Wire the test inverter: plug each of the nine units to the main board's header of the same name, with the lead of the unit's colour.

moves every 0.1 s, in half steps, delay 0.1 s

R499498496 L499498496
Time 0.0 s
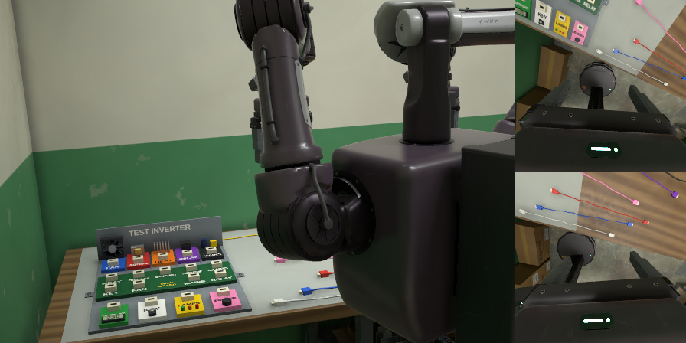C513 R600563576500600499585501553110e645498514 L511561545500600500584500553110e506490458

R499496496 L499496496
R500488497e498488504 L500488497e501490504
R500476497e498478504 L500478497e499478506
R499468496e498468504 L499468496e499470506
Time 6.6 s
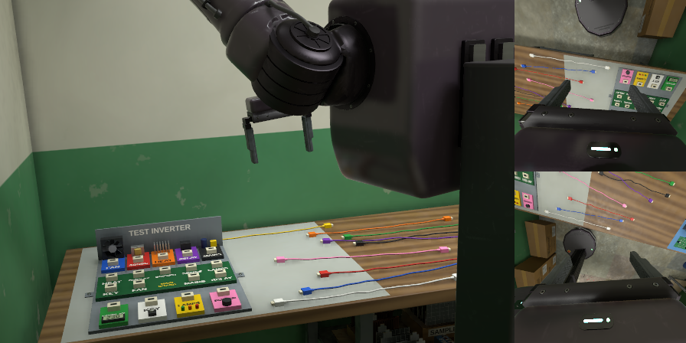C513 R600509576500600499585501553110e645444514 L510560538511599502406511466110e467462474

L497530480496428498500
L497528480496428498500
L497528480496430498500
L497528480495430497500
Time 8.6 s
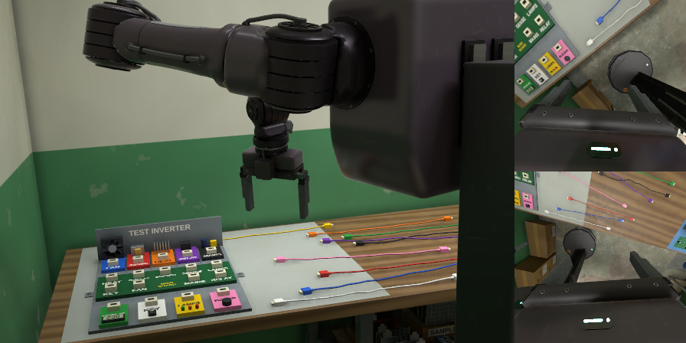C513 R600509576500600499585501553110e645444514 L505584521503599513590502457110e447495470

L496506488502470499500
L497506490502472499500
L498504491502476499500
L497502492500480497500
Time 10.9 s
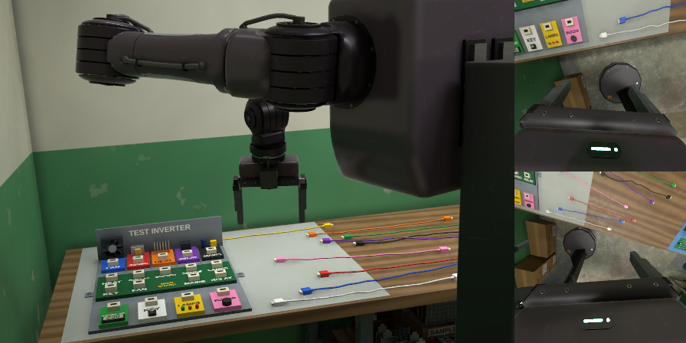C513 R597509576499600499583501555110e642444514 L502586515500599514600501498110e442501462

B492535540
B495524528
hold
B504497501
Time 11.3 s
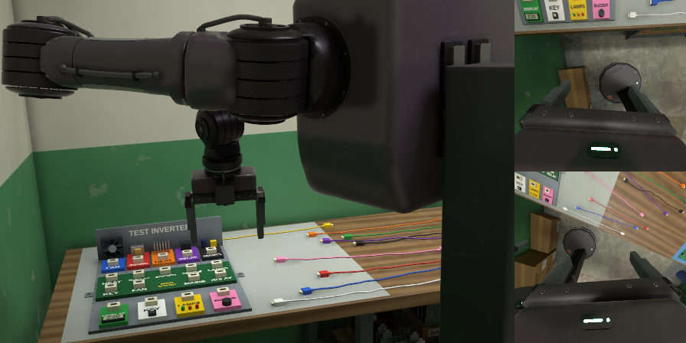C513 R567507562501600500576499565110e624444511 L481586492500599516600499510110e432501436

B512492501
L510500513 B520491504
B526490507
B532489510
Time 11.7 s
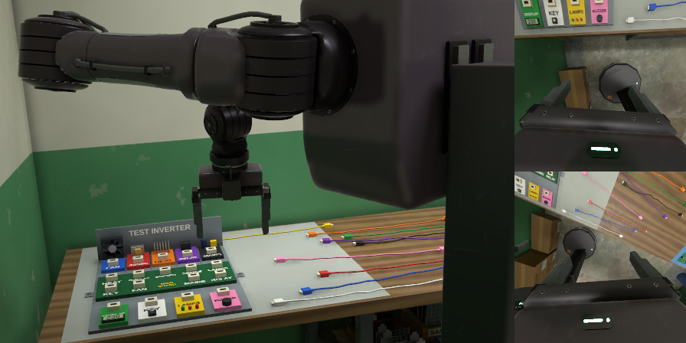C513 R572510572499600499576502565110e622444517 L485586500498599515600501510110e431501442

R482492484 B537488511
B541487512
B545484512
B547482512
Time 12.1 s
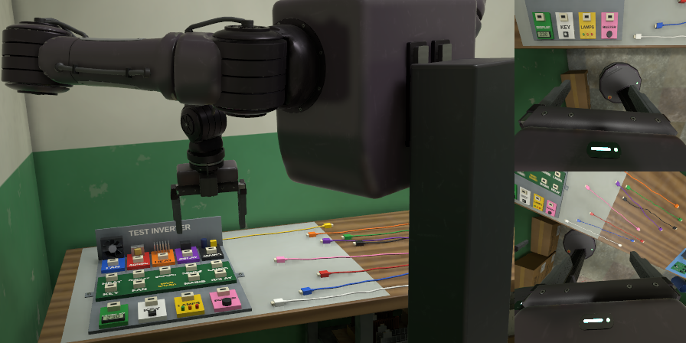C513 R556508586500600500574500568110e612444534 L472587511498599515599499513110e424501452

B548482513
B548483514
B547483513
B545484512
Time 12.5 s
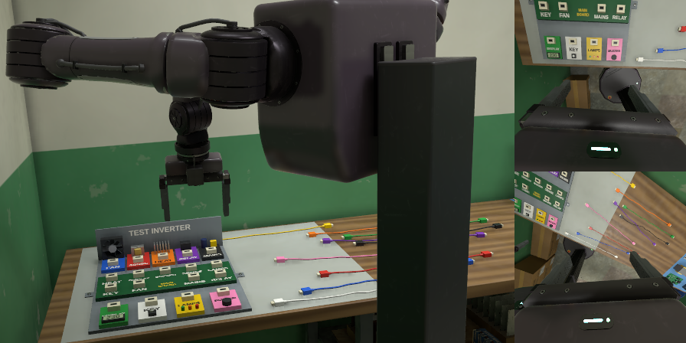C513 R544509609500600499571501570110e601444558 L463586531497599514598500517110e416501468

B542485512
B537487511
B532488509
B527490507
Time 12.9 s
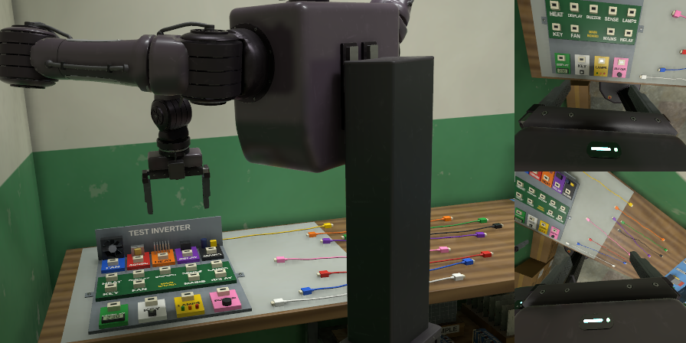C513 R530509627500600499568501573110e590444578 L452586545497599514598500521110e408501482

B520492505
B513495504
B506498502
hold
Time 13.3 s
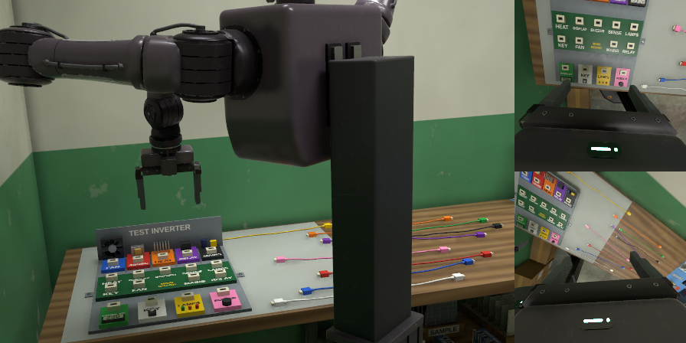C513 R523509636500600499567501574110e584444588 L447586554497599514597500523110e404501488

hold
hold
hold
hold
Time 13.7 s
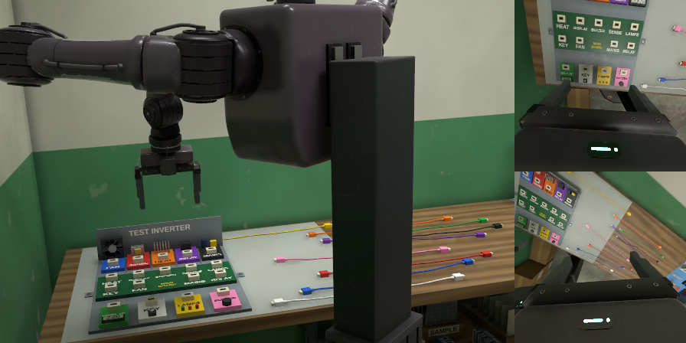C513 R524508635500600499567501574110e584444588 L447586552496599515597500523110e403501489

hold
hold
hold
hold
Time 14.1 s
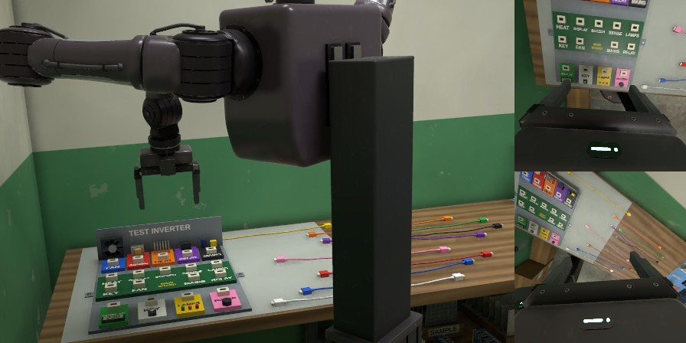C513 R523509636500600499567501574110e583444589 L446586553497599514597500523110e403501489

R503500498
R505506503
R513514510502498499500
R524522517503494498500
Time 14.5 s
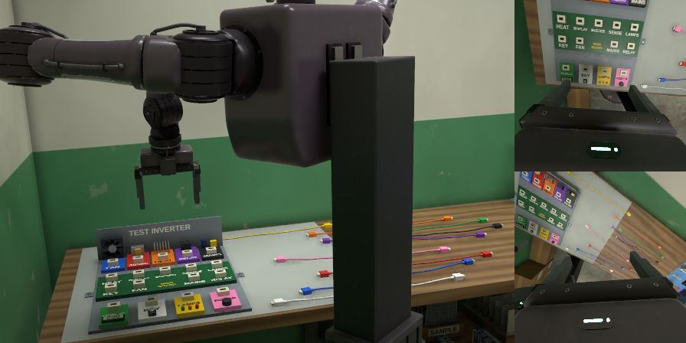C513 R524509636500600499567501574110e583445589 L447586553497599515597500523110e403501489

R530530522504492499500
R538540526504492499500
R544550529504488499500e528530526
R546562530503484498500e532538531
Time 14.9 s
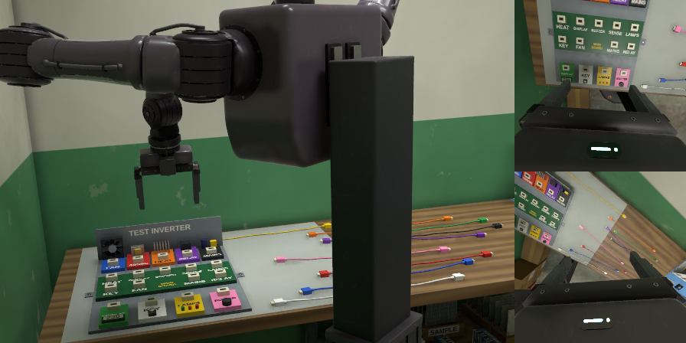C513 R530516642501600502563498578110e588448591 L446586553497599515597500523110e403501489

R546572530503480498500e532542531
R544582527502472499500e534548530
R539588520503464500500e536554530
R531592514501456502500e535560531
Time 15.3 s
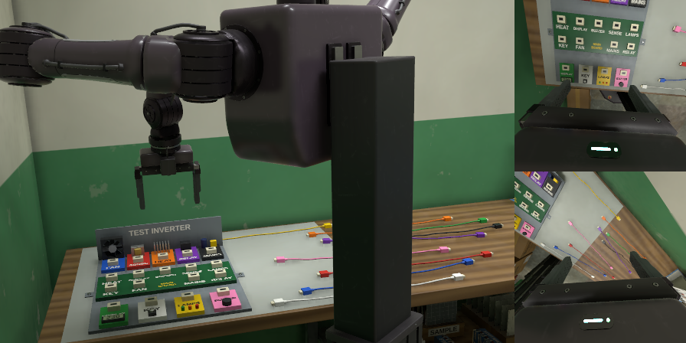C513 R540533649501600503549497587110e596458597 L447586553497599515597500523110e403501489

R522590505498450501500e529562533
R513586497498448501500e523564533
R503582495498444504500e518562529
R495580491497440505500e512560529
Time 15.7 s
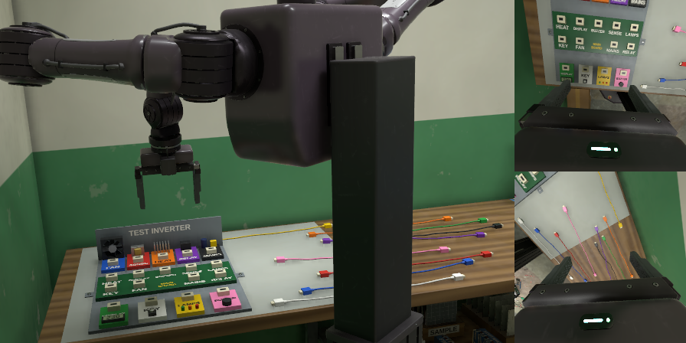C513 R545554651499600502514498599110e604472604 L447586553497599515597500523110e403501489

R489578486497438505500e508562529
R485576481498434504500e505564529
R480574478499430506500e499562528
R475572474499428506500e495564529
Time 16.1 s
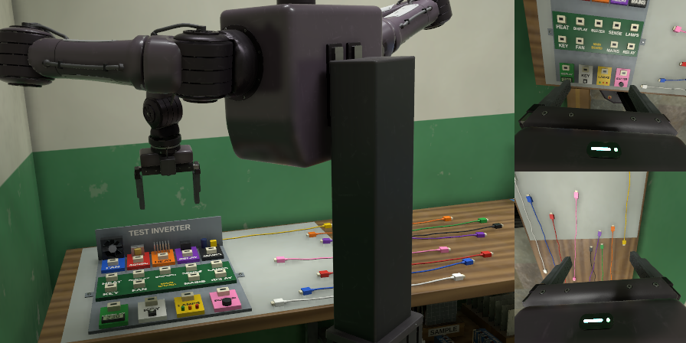C513 R543572649494600498466500594110e606485609 L447586553497599515597500523110e403501488

R469570471499428506500e491566530
R464570467501424507500e481562530
R460568465501422507500e481560530
R459564461502422506500e472558529
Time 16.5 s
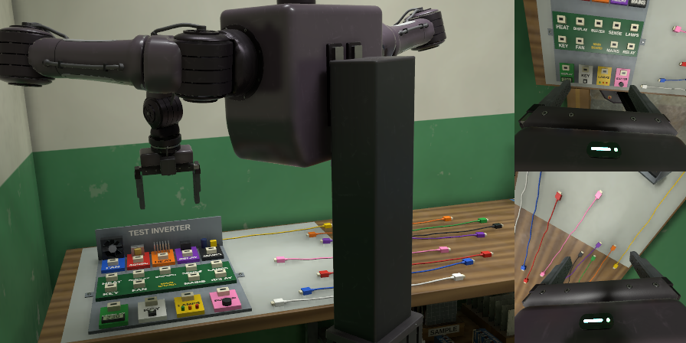C513 R536589643492599493420498560110e604498615 L447586553497599515597500523110e403501488

R456558461505420506500
R457556458505420506500
R457550458505420506500e464548526
R458546457505420506500e459540525
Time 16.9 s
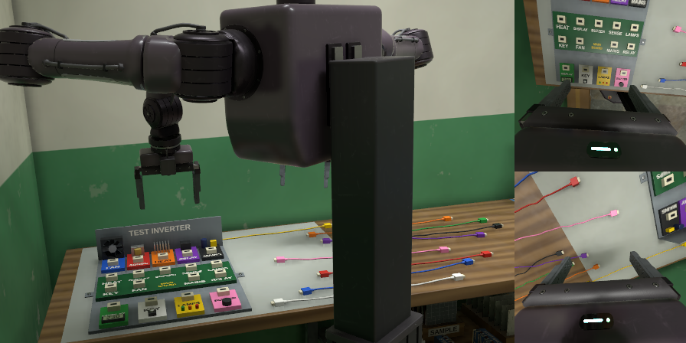C513 R526603635493599490400493503110e598511621 L447586553497599515597500523110e403501488

R458540459507422505500e456534525
R463538460507426505500e453532522
R466532463507428505500e458528518
R468528466507432502500e458524518
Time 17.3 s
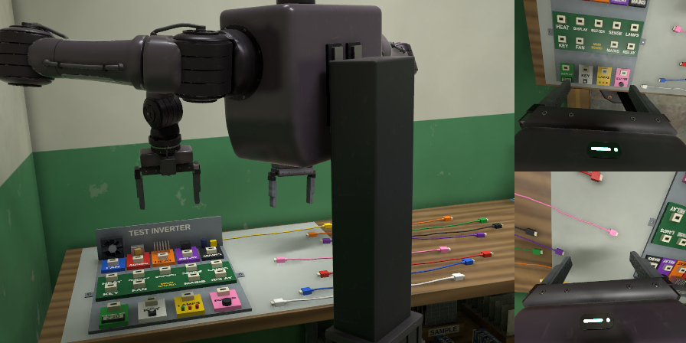C513 R517613627495599490417490445110e589518626 L447586553497599515597500523110e403501489

R471526470507436502500e455518518
R473522473507438502500 L500500497
R477518475508444501500
R481516476507450499500e465514510
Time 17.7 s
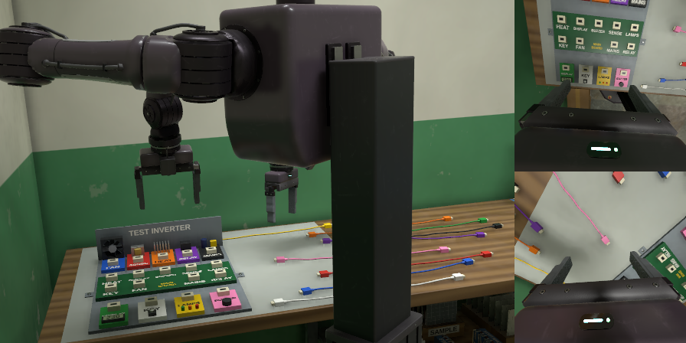C513 R510619620498600493455493411110e580523630 L447586553497599515597500523110e403501489

R484512480506454501500e465504510
R486510486506460501500e471504508
R490508487504468499500e474508505
R491506489504474499500e477504506
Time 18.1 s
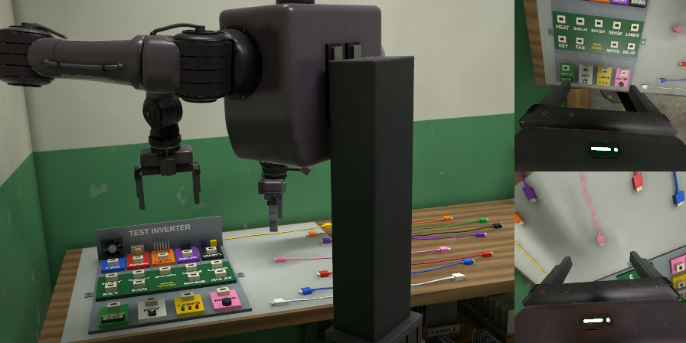C513 R506622617499600498489498401110e574524632 L446586553497599515597500523110e403501489

R494504492503480500500
R496500495502488499500
R499500496502494499500
hold
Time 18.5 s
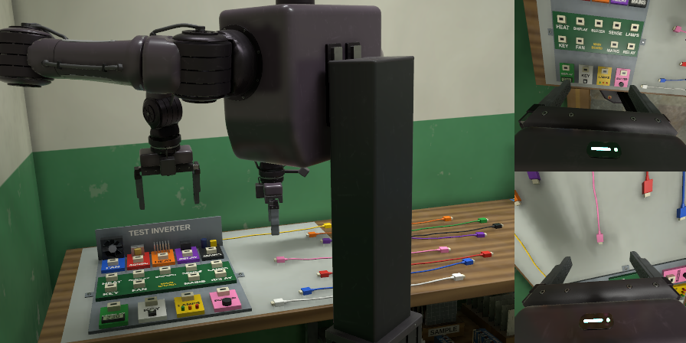C513 R505624615500600500505500400110e570525632 L446586553497599515597500523110e403501489

hold
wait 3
R502496496
hold
hold
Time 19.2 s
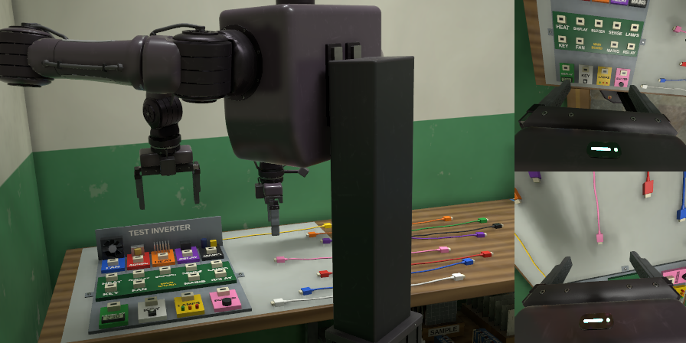C513 R505624615500600500506500400110e570525632 L446586553497599515597500523110e403501489

hold
R500516497500500500460 L500498497500500500460
R500536497500500500460 L500498497500500500460
R500554497501500502460 L500500497500500500460
